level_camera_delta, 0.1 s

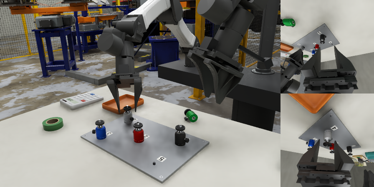R -55 301 692, 0 84 -54, 100 0 -1, 47. L 169 217 553, -47 87 -16, 32 0 -95, 44. Camera 354, -2 34 94, 100 5 0

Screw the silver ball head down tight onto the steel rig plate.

R500495496498477500467 L500500500
